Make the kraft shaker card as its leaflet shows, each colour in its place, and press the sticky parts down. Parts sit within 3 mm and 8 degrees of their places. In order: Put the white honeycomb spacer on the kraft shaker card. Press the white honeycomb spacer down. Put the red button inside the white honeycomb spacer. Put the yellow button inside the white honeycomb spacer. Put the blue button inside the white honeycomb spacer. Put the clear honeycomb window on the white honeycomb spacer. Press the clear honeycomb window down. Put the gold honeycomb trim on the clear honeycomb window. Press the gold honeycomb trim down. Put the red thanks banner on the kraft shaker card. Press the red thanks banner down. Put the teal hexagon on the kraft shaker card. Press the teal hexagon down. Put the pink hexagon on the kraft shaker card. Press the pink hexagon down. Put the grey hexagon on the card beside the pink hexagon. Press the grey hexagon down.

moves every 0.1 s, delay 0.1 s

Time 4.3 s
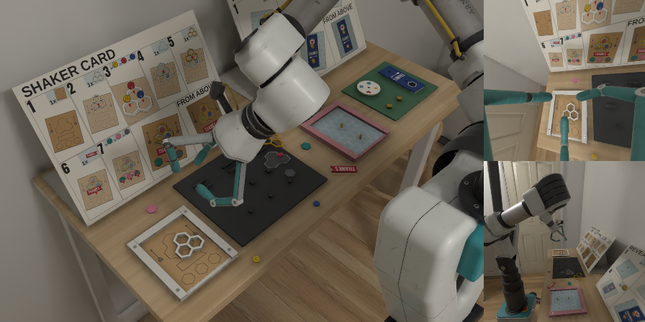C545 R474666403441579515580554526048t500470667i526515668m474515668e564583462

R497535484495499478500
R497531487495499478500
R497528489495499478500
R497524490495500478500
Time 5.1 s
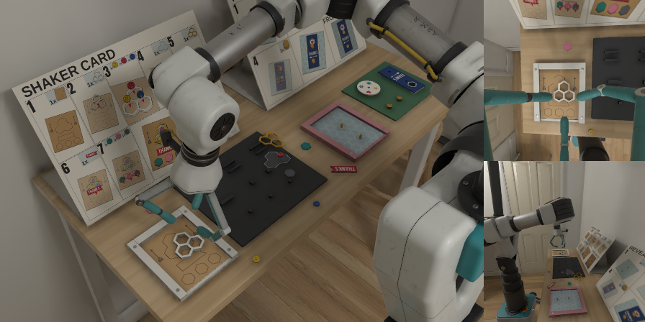C545 R475688395486599505596512523048t500470667i526515668m474515668e544598455

R499518494496500490500
R500511496498500495500
hold
hold
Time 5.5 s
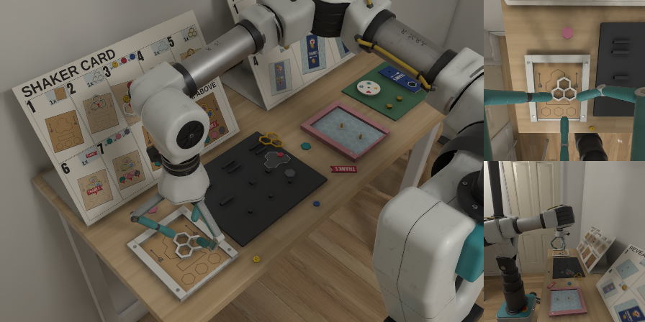C545 R475694393500600500597500523048t500470667i526515668m474515668e539605453

R500500498
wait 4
R499499498
hold
hold
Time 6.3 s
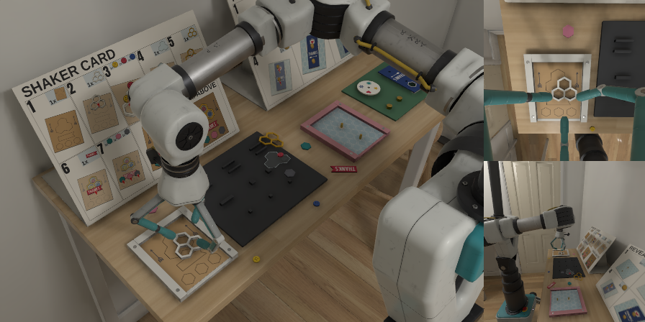C545 R475695393500600500597500524048t500470667i526515668m474515668e539605453

R500499498
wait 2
R498505501
R496512503
R495520505
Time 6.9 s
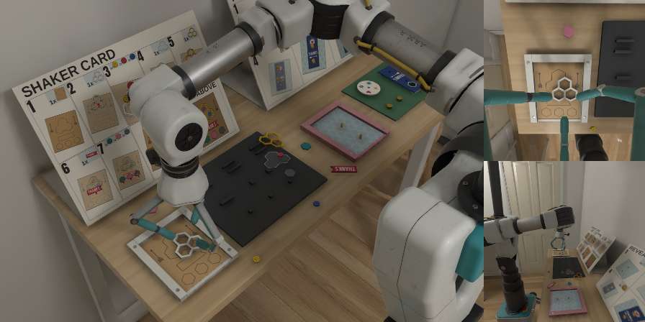C545 R475695393500600500597500524048t500470667i526515668m474515668e538605453

R496524504
R498523502
R499520501
R499513500
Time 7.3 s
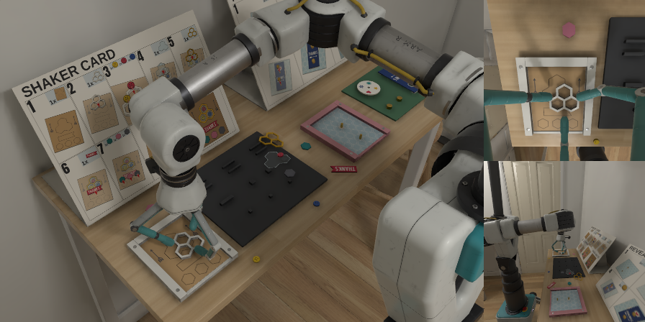C545 R474703394500600500597500524048t500470667i526515668m474515668e538610453

R499508499
R500504499
hold
hold
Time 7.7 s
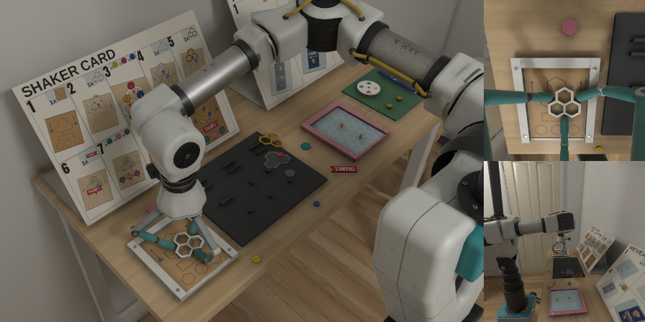C545 R473706395500600500597500524048t500470667i526515668m474515668e537612453

Rt500503500i498498500m502498500
Rt500505500i496497500m504497500
Rt500505500i496497500m504497500
Rt500505500i496498500m504498500
Rt500505500i496498500m504498500
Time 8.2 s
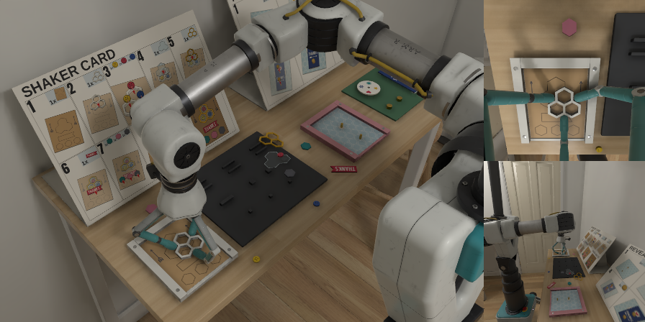C545 R473706395500600500597500524039t500474667i523513667m477513667e537612453

Rt500500501i496498500m501500500
Rt500501499i498499499m502499499
Rt500504497i495497497m505497497
R500500498t500507496i493496495m509495495
Ri493496496m508495496
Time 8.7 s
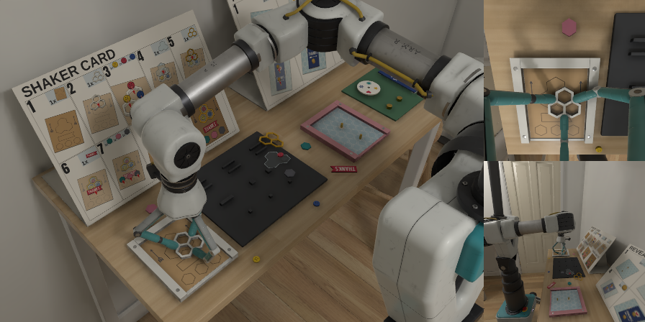C545 R473706395500600500597500524034t500477667i520512667m479512667e537612453

hold
Rt500505498
R500498499
R500497499e500495499
R500495499e500495499
R500492499
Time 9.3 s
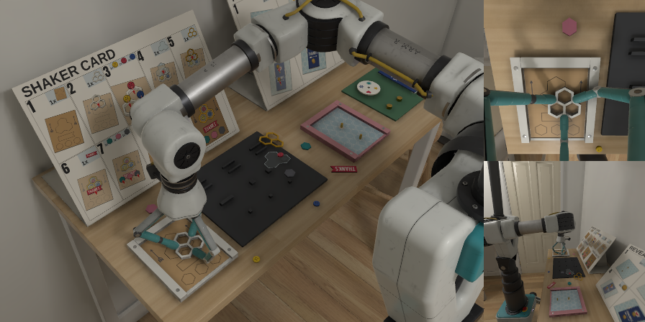C545 R474706395500600500597500524034t500478666i520511667m479512667e537611453

R500490498
R500491499
hold
hold
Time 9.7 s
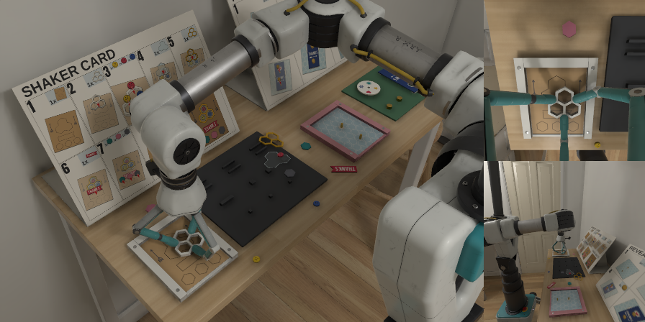C545 R474703394500600500597500524034t500478666i520511667m479512667e537609453

hold
hold
R496494499
R493489498
R488489498
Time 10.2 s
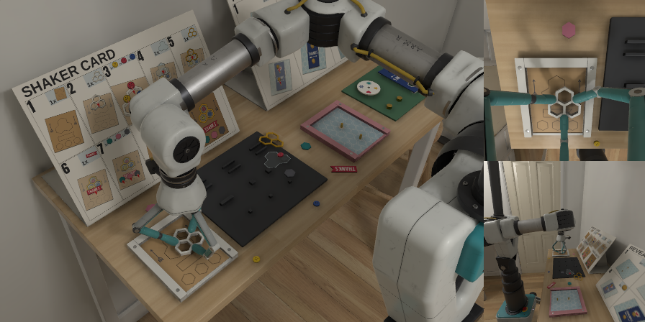C545 R473703395500600500597500524034t500478666i520511667m479512667e537609453

R485493498
R488497498
hold
hold
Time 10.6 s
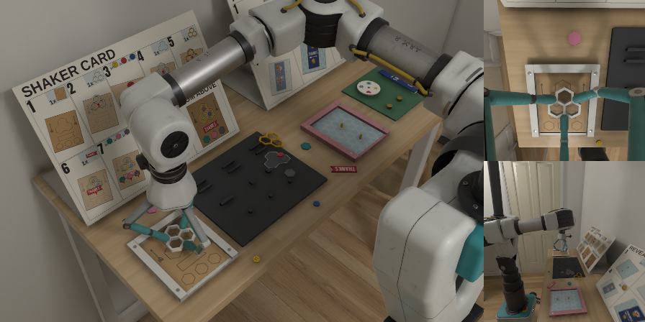C545 R469700395500600500597500524034t500478666i520511667m479512667e536609451

hold
hold
R499504500
R498508501
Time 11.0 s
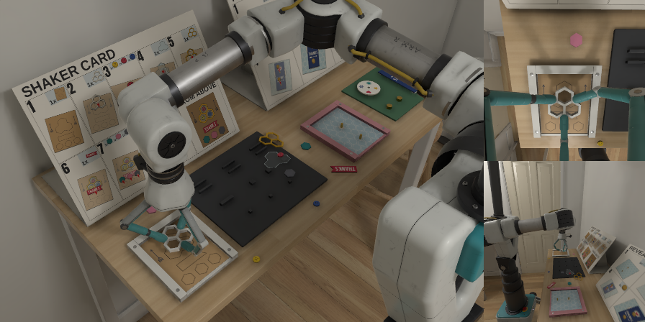C545 R469700394500600500597500524034t500478666i520511667m479512667e535609450

R498513501
R499514500
R499512499
R500509499
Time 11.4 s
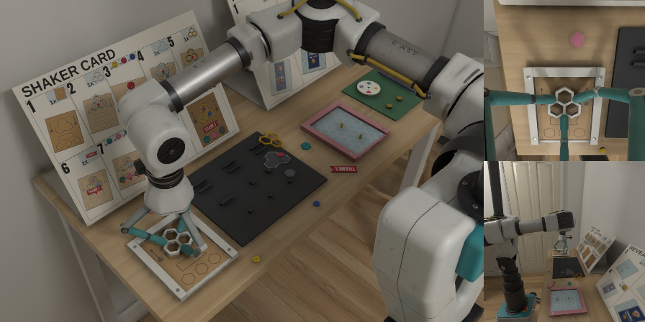C545 R468704395500600500597500524034t500478666i520511667m479512667e535611450

R500505499
hold
hold
R500500499
hold
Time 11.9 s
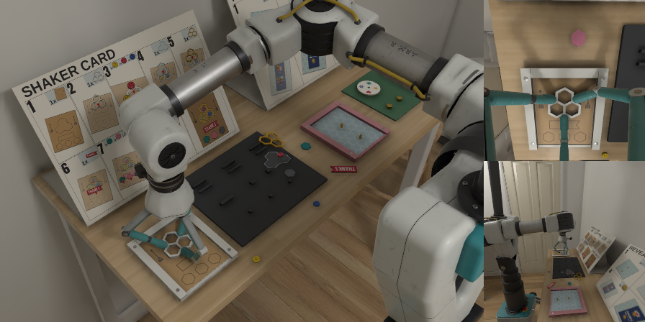C545 R468706395500600500597500524034t500478666i520511667m479512667e535612450

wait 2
R500499499
Rt500503499i495497498m507496497
Rt500501500i498499499m502499499
Rt500499500i501500500m499500500
Ri501501500m499501500
Rt500498500i502501500m498501500
Rt500498500i502501500m498501500
Rt500495501i504502501m496502501
Rt500495501i504502501
Ri503502501
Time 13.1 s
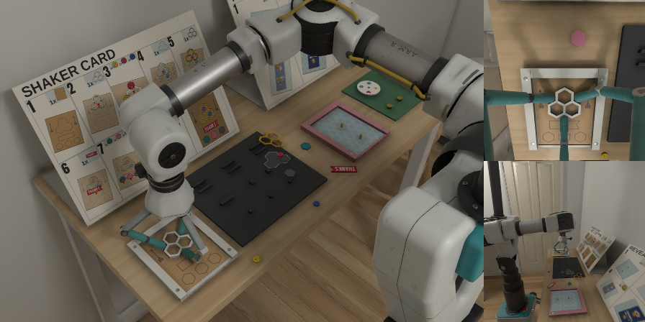C545 R468706395500600500597500524043t500472667i524514667m475514668e535612450

Rt500498501m499501500
R500499499t500498501
R500497499
R500495499
R500493498
R500492498
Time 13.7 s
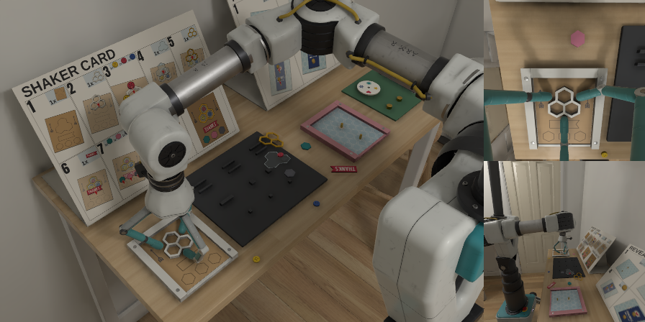C545 R468705395500600500597500524048t500469668i526515668m474515668e535612450

Rt500501500
hold
R500498499
Rt500503499i498499499m502499499
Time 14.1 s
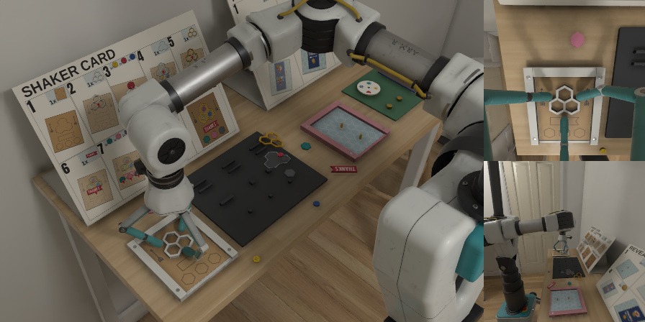C545 R468704395500600500597500524048t500470668i526515668m474515668e535611450

Rt500508499i493496499m507496499
Rt500512500i490494500m510494500
Rt500511500i490494500m510494500
Rt500503499i497498499m503498499
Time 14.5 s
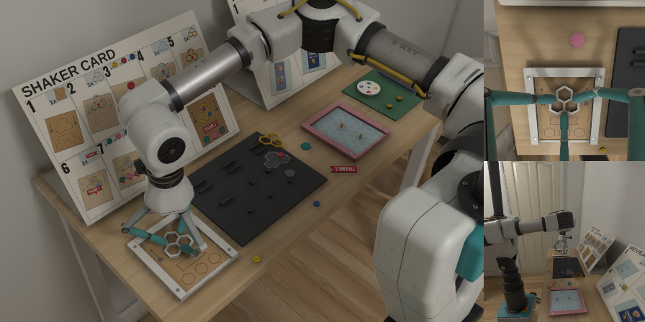C545 R468703395500600500597500524028t500480668i518510668m482510667e535611450

Rt500502500i499499500m501500500
Rt500501500i499499500m501500500
R500502499t500505498i495497498m505497498
R500505499t500501500i499500500m501500500
R500508499t500499501m500500501
